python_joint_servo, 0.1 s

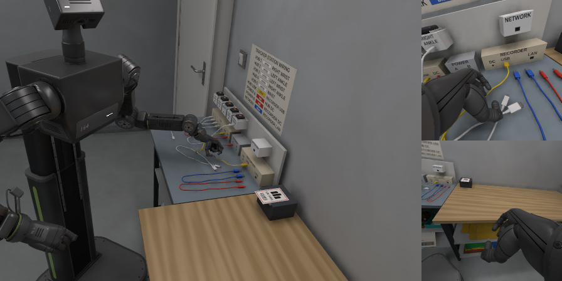R joints -53 41 45 131 95 -64 -9, 269 -317 181, -13 51 -85, 97 26 0, 14, tips 14 20 90, 14 58 91, 6 36 62, -8 34 55, -18 33 50. L joints -25 21 29 109 24 -50 50, 383 466 47, 40 -27 -88, -56 -83 0, 16, tips 14 -19 90, 14 -60 91, 6 -37 62, -8 -34 56, -18 -33 50. Torso joints 781. Base. Camera 802 -714 843, -31 81 -49, 91 41 10
right.servo_j([-0.919, 0.719, 0.783, 2.292, 1.663, -1.123, -0.158])
right.gripper.move(0.014)
right.move_thumb(0.014, 0.020, 0.090)
right.move_index(0.014, 0.058, 0.091)
right.move_middle(0.006, 0.036, 0.062)
right.move_ring(-0.008, 0.034, 0.055)
right.move_little(-0.018, 0.033, 0.050)
left.servo_j([-0.430, 0.369, 0.510, 1.907, 0.426, -0.866, 0.866])
left.gripper.move(0.016)
left.move_thumb(0.014, -0.019, 0.090)
left.move_index(0.014, -0.060, 0.091)
left.move_middle(0.006, -0.037, 0.062)
left.move_ring(-0.008, -0.034, 0.056)
left.move_little(-0.018, -0.033, 0.050)
torso.move(0.781)
base.move(0.000, 0.000, 0.000)

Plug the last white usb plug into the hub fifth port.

right.move_middle(0.006, 0.036, 0.061)
left.servo_j([-0.411, 0.350, 0.490, 1.905, 0.391, -0.868, 0.875])
left.gripper.move(0.014)
left.move_thumb(0.014, -0.021, 0.090)
left.move_index(0.014, -0.058, 0.091)
left.move_middle(0.006, -0.037, 0.061)
